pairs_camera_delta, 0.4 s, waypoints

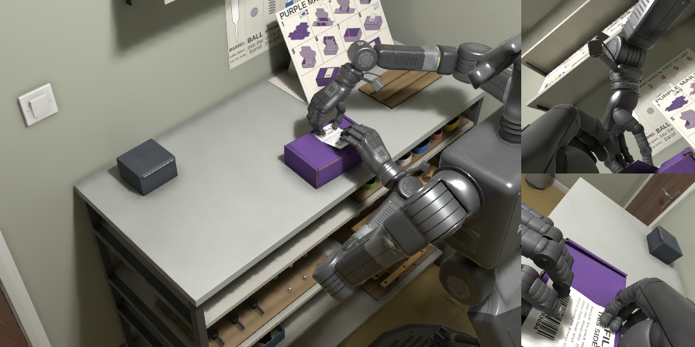R 190 -127 1871, 2 73 68, -88 34 -33, 26, tips 16 27 123, 21 68 125, 4 68 124, -13 70 122, -27 72 109. L 245 -97 1809, -59 -26 76, 22 86 47, 22, tips 15 -26 125, 21 -63 126, 3 -64 125, -12 -64 121, -27 -66 109. Base. Camera 2177, -3 -73 -68

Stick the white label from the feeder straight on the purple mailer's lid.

R: position x=+2 y=+5 z=+4 rotation rx=-0.2 ry=+0.8 rz=-0.1 grip=+1 thumb thumb_x=+0 thumb_y=+1 thumb_z=+0 index index_x=+0 index_y=+1 index_z=+0 middle middle_x=+0 middle_y=+0 middle_z=+1 ring ring_x=+0 ring_y=+0 ring_z=+0 little little_x=+0 little_y=+0 little_z=+0 | L: position x=+10 y=+6 z=-13 rotation rx=+0.0 ry=+0.1 rz=+0.0 grip=-3 thumb thumb_x=+0 thumb_y=-4 thumb_z=+0 index index_x=+0 index_y=-1 index_z=+0 middle middle_x=+0 middle_y=+0 middle_z=+0 ring ring_x=+0 ring_y=+0 ring_z=+0 little little_x=+0 little_y=+0 little_z=+0 | base forward=+1 left=+0 turn_left=+0.0
